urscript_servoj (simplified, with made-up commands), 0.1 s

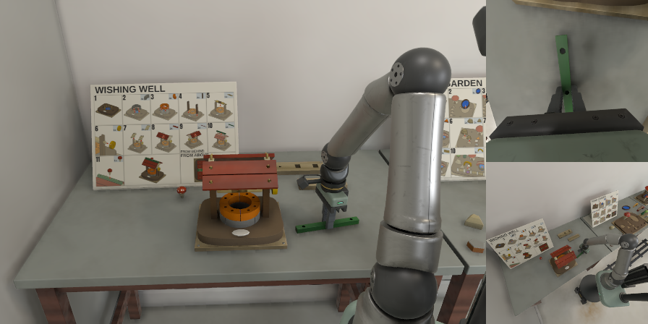R joints 76 20 23 128 -13 34 -83, 257 -324 916, 0 0 -100, 63 -77 0, 17. Torso joints 519. Camera 71 585 1611, 40 -78 -48, -89 -45 -1
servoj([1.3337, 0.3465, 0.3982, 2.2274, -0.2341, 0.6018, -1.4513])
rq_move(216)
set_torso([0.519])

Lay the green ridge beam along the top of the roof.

servoj([1.3480, 0.3178, 0.4109, 2.2192, -0.2114, 0.6356, -1.4725])
rq_move(237)
